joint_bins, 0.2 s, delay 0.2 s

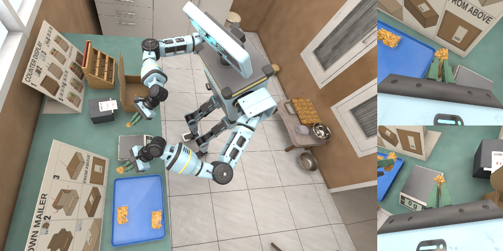R joints 112 13 -86 97 -140 77 71, 605 41 120, 69 18 -70, 27 -96 1, 7. L joints 93 40 -61 92 -142 70 47, 702 251 90, 71 0 -71, 0 -100 0, 9. Torso joints 379. Base. Camera 674 515 987, -34 -37 -87, -90 40 18

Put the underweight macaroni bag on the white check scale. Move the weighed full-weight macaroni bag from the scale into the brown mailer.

125 164 131 155 138 110 105 19 129 129 126 137 151 116 97 19 128 128 128 128
